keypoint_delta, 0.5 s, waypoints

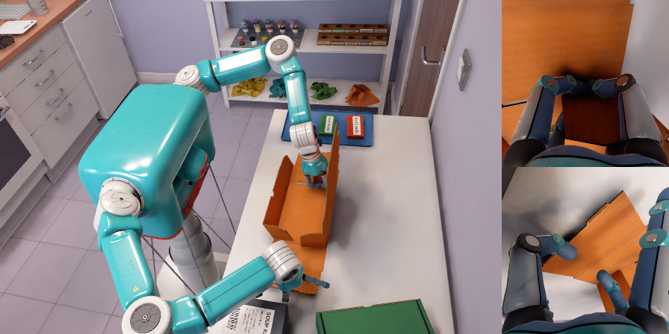R 4 941 508, 9 95 31, 24 -32 92, 36, tips 0 -21 108, 90 0 114, 0 29 111, -93 0 111. L 130 965 854, 26 96 -8, 86 -19 48, 3, tips 0 10 117, 8 0 115, 0 -7 115, -8 0 117. Base. Camera 973, -8 71 70, 99 11 0

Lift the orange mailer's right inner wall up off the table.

R510522526489504465494512483t500493503i504500497m500500500r498500497 L500515501494502498501500502t500492495i485500493m500513493r514500490 B500500500
